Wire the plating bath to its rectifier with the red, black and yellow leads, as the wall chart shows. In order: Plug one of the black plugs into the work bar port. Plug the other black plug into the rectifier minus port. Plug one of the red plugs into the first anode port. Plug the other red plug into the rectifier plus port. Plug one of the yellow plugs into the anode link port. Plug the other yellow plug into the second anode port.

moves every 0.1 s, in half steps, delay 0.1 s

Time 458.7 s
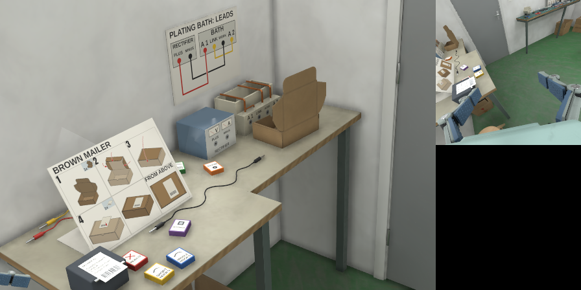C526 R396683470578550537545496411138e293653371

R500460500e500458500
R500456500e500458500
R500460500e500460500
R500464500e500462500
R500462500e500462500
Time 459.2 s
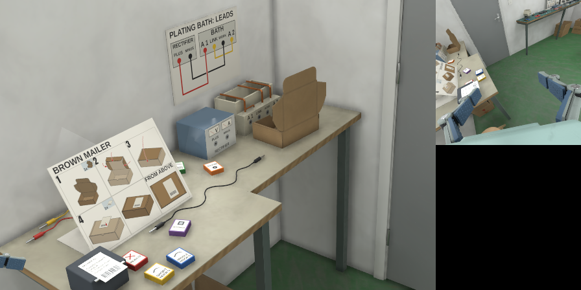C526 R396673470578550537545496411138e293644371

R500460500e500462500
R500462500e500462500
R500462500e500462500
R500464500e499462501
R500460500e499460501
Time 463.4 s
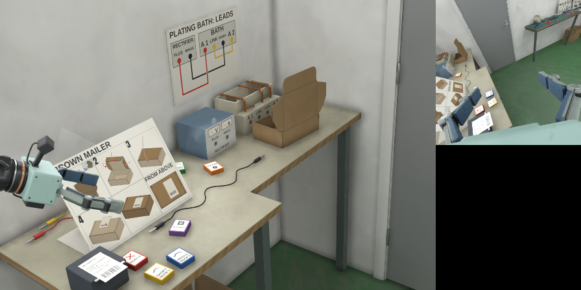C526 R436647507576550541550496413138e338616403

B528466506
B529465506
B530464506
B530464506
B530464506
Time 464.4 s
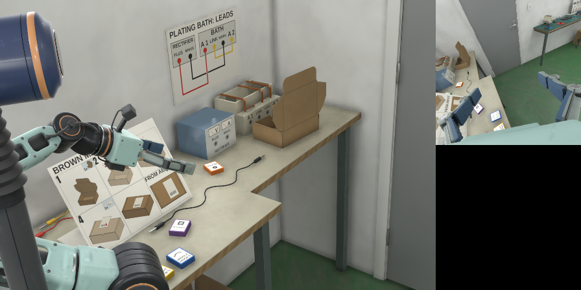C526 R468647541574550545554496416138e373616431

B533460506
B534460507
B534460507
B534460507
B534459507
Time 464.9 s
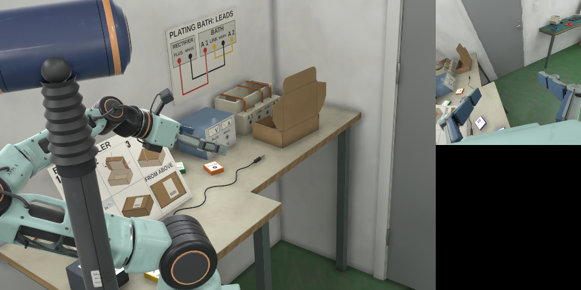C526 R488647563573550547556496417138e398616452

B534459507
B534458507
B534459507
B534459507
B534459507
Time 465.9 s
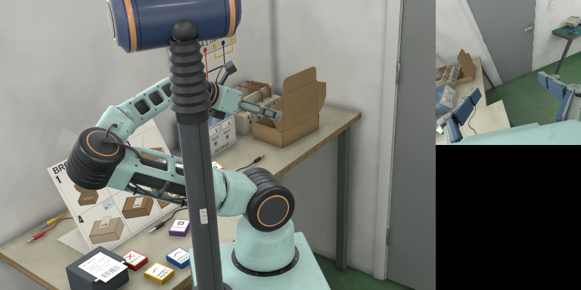C526 R523647605570550550560496420138e438616489

B532461506
B532462506
B532462506
B531463507
B530464506
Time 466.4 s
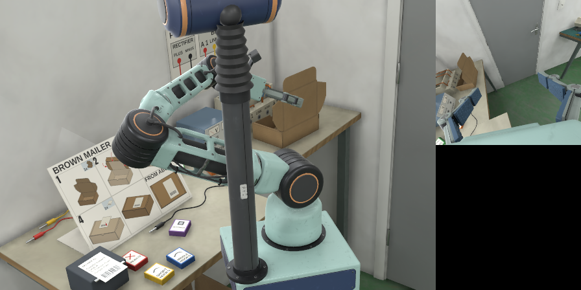C526 R539647625569550552562496422138e457616507

B530464506
B529465506
B528466506
B527467505
B527468505
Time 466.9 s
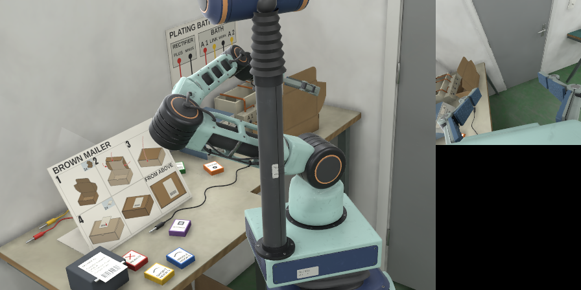C526 R552647643568550554564496423138e473616524

B526469505
B525470505
B524471505
B523473505
B522474505
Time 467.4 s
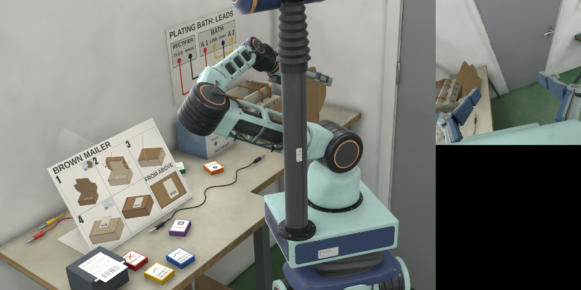C526 R564647660567550555565496424138e487616539

B521475504
B520476504
B518477504
B517478504
B516480503
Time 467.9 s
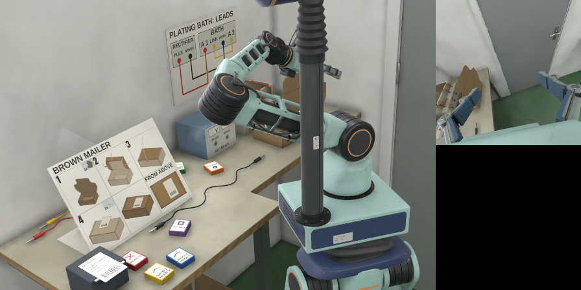C526 R572647672566550556566496425138e497616551

B516482503
B514483503
B513484503
B512486502
B511487502
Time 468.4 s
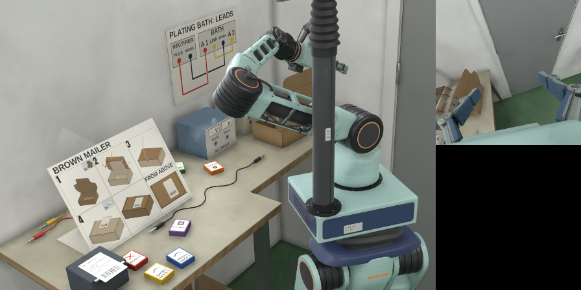C526 R579647682565550557567496426138e505616559

B509489502
B508491501
B506492501
B505493501
B504495501
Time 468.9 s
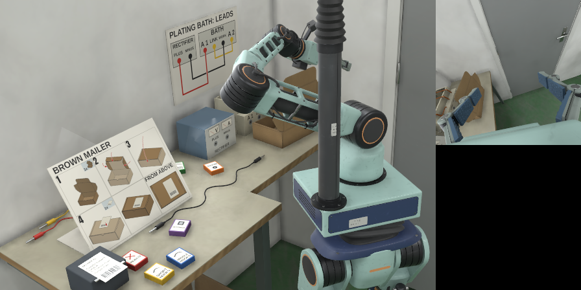C526 R582647687565550557568496426138e509616564

B503497501
hold
B501498502
B504496509
B508491519
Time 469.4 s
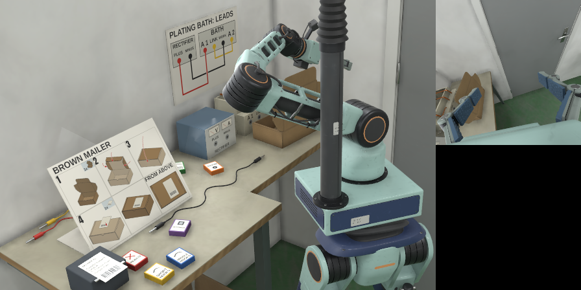C526 R582647688565550558568496427138e510616565

B512487529
B516483539
B520479548
B523476556
B526473564
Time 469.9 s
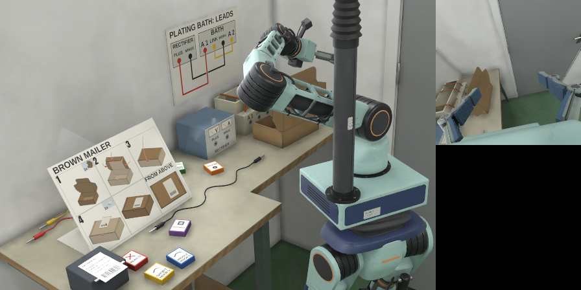C526 R574647697556550566577496437138e518616564

B528471569
B531469573
B532467577
B533466580
B534467580
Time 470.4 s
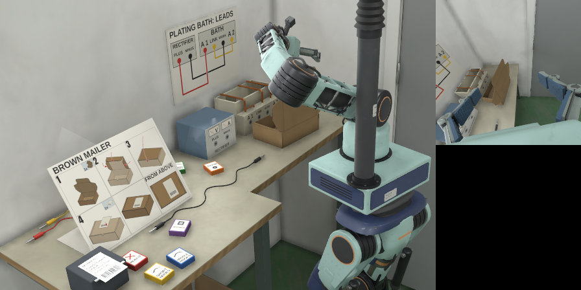C526 R554647711534550580593496463138e541616569

B534467580
B533467579
B531468575
B530470571
B527473565
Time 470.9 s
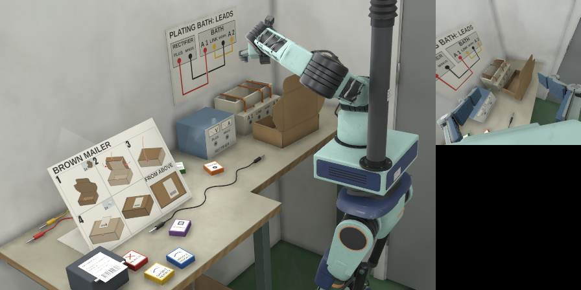C526 R531647719510550586600496491138e559616578

B524475559
B521478552
B517481544
B513485534
B509490523
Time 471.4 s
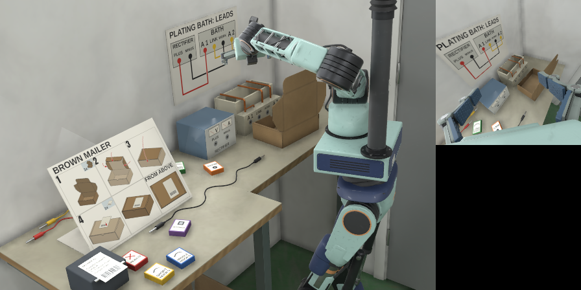C526 R515647720494550586599496509138e569616587

B506494513
hold
hold
hold
hold
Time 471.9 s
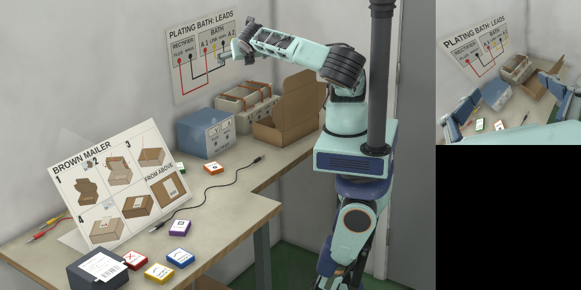C526 R513647720492550586599496512138e570616588

hold
hold
R499500501499502501500
R499502504499504504500
R499504507500508508500
R499504510499512513500e485500505
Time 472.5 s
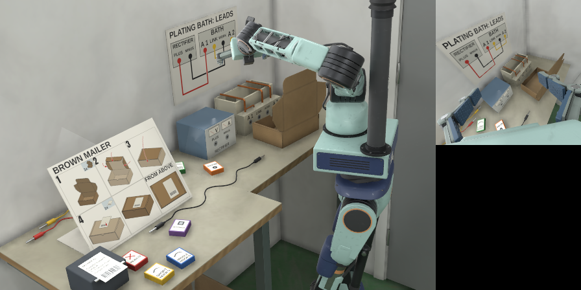C526 R513647721493550586600499509138e568616588

R498504514498516517500e479492511
R498508520497520521500e471494511
R497510521497522524500e464500513
R498512526497526527500e461498516
R498512528497530530500e457496520
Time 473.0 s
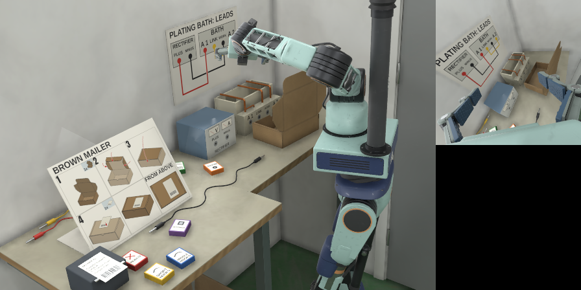C526 R513649726500551586597520488138e560615592

R498514531496532534500e453498522
R500518535497536538500e450498525
R502518540500540541500e447496530
R502522542499542543500e446496535
R503524544500544544500e446496538
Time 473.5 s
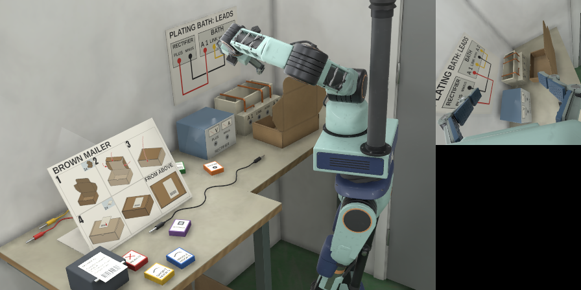C526 R513654736511554583574551457138e546615600

R507526545503546547500e447496543
R508528548503548549500e447496546
R509530549503550549500e447496552
R512532552505554551500e447496557
R513532553508554551500e451494559
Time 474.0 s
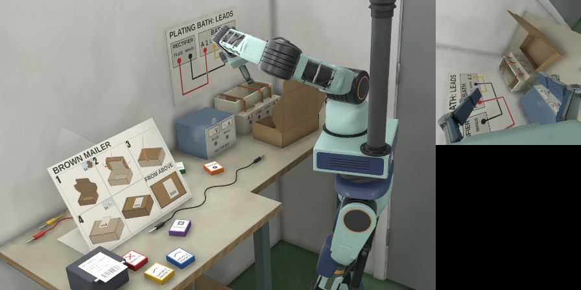C526 R515662749525559577517576437138e530615613

R518534552509556552500e456494563
R520534552512558552500e459494565
R520534552512558549500e460496567
R523536551512556549500e464494568
R526538551515558549500e470494571
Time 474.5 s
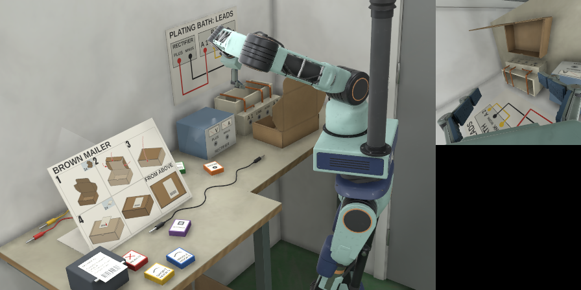C526 R521672763536564568450574456138e519614632

R526536549516558547500e474494569
R526534546516558545500e477494569
R527534541514556543500e483494569
R528534540514554540500e487494567
R527530539517552538500e490494564
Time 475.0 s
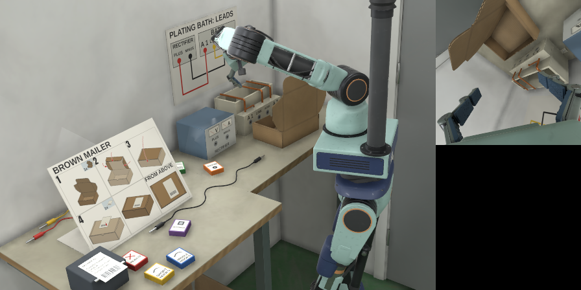C526 R528680774542570558414552500138e514614647

R527528536517550535500e493494561
R527526533514548532500e495496558
R525524529514546529500e499496554
R522522526514542526500e502496548
R521520525512536522500e502496542
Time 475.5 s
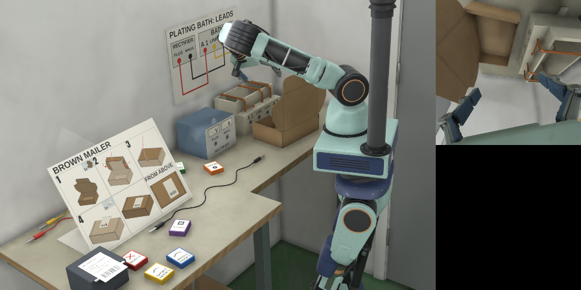C526 R536688783546575547416519550138e512613666

R519516520511532521500e503496538
R516516518509528517500e503496532
R513512515508524515500e502498527
R510508512506520511500e502498521
R510506507505514507500e503498514
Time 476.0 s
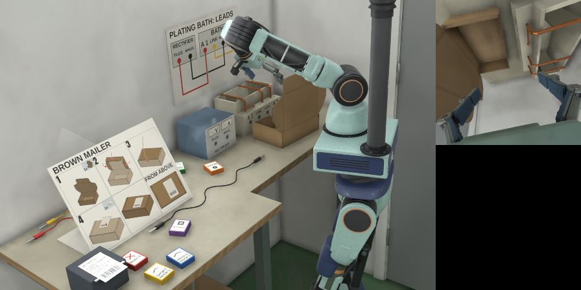C526 R540692788546578542430503571138e512613674

R504504504503508506500
R501502501
hold
hold
R507514504500500500485
R516530506500500500464
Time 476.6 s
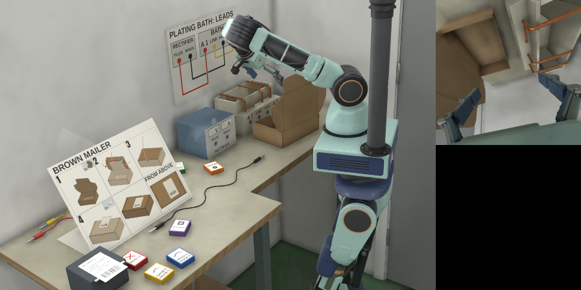C526 R540693789545579541433500574138e513612675

R520542508
R520544508500500500460
R519544512500500500466
R518546513500500500461
R518546513
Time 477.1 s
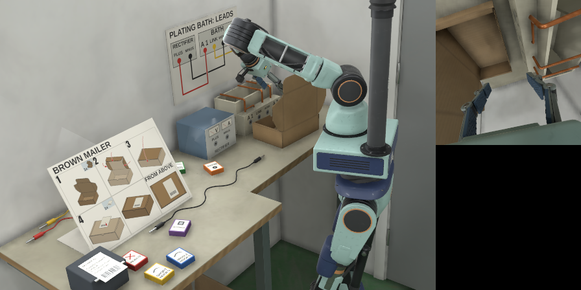C526 R546704791546579541433500574080e511617682

R513546515500500500473
R512548519
R509548519500500500478
R506542517
R505528513
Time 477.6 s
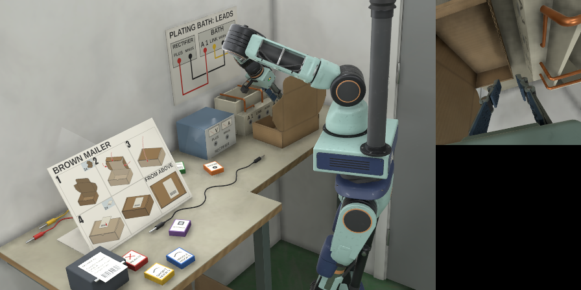C526 R549717796546579541433501574035e510624689

R502516507
R502508504
hold
hold
hold
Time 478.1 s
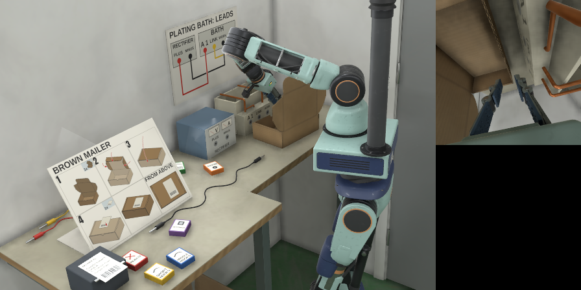C526 R550721797546579541433500574035e510625691

hold
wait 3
R500514506500500500495
R499530510500500500491
R500540511
R502540507
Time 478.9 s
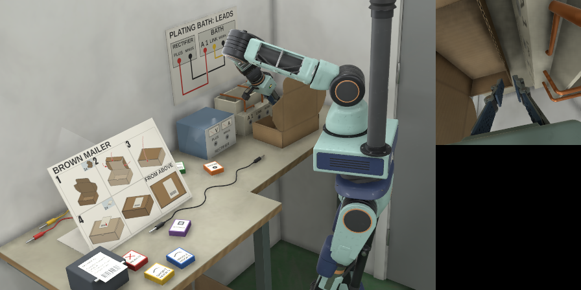C526 R550726799546579541433501574026e509629693

R503534506501500501500
R503530503
R501516501
R500504500500500500497
hold
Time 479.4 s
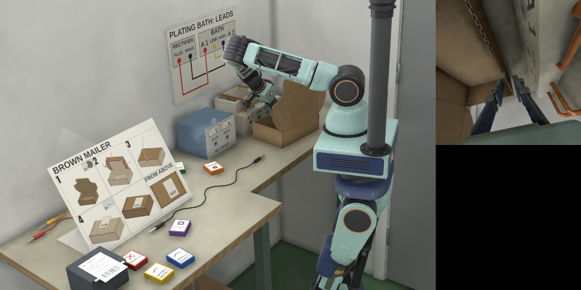C526 R551732800546579541433500574026e509632695

R500500500500500500474
hold
hold
hold
hold
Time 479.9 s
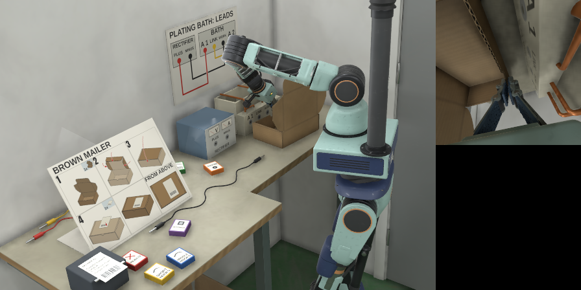C526 R551732800546579541433500574002e509632695

hold
R504500496
R511500488500498500500
R518498478500494500500
R524498474500492500500
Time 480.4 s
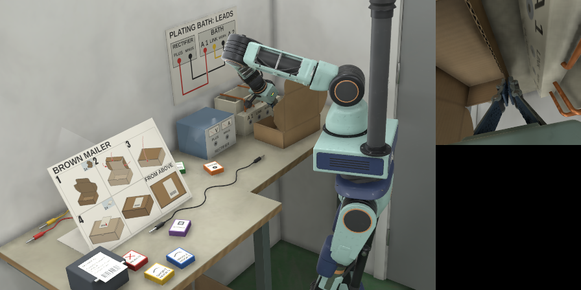C526 R553732797545579542432500573002e509630694

R527500471500492500500
R529500469500492500500
R528500466500492500500
R529500469500492500500
R523500475499494499500
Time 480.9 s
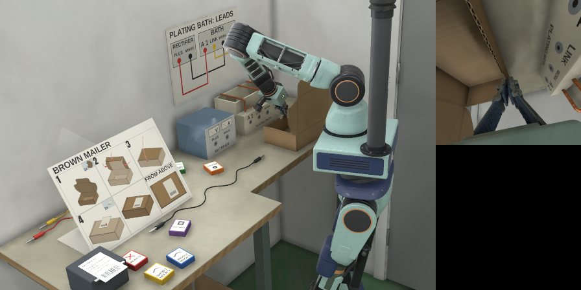C526 R560732789541579546426499567002e512621691

R518502481499496499500
R511502488
hold
hold
hold
R500500500499500501529
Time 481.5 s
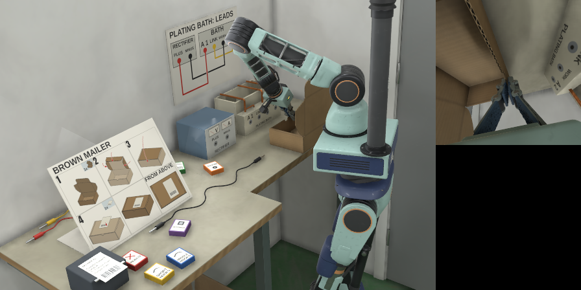C526 R563732786541578547425500566002e513618691

hold
hold
hold
hold
hold
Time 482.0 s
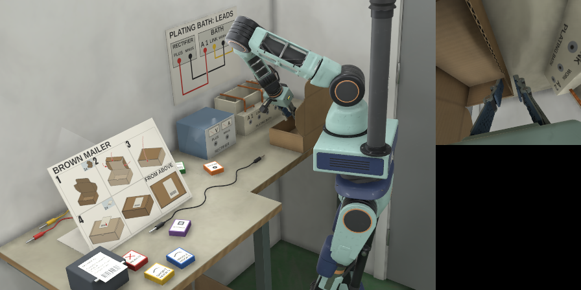C526 R563732786540579546425500566035e513618692

R496494496
R490480488
R482462475
R473446464499500501500
R461450448497500503500
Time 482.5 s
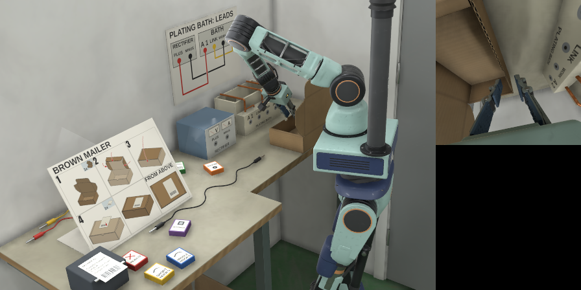C526 R560726782540579546424500565035e514613683

R453468430496500502500
R449488417494500503500
R444502413494502503500
R447510413494502503500
R446512412494500503500
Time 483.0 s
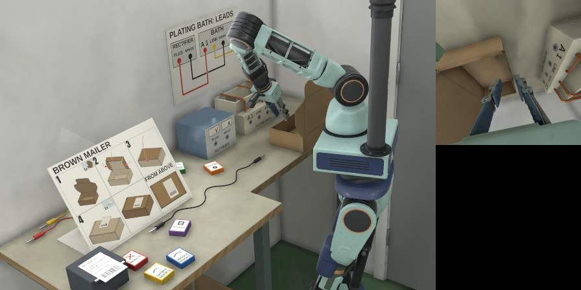C526 R546720762537582543424500566035e514609660

R446512412493500505500
R447512413493500505500
R447512413493500505500
R447510413493502505500
R447512413493502505500e517510434
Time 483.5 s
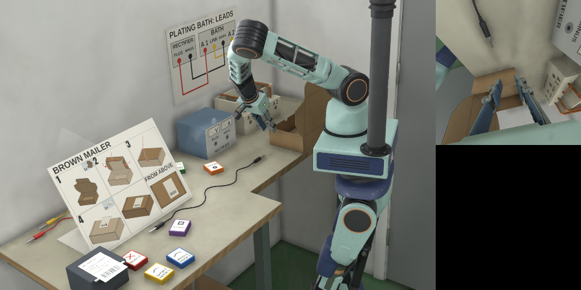C526 R531723739534586539424500565035e518610641

R447514413494500503500e519510438
R450522418494500503500e516510450
R460534431493500505500e507512469
R474540454
R492536482497500503500
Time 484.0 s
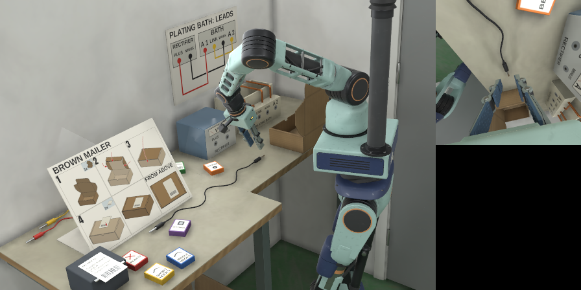C526 R519729718531588535425500566035e521614628

R501526499
R502514504
hold
R500500500499500501500
hold
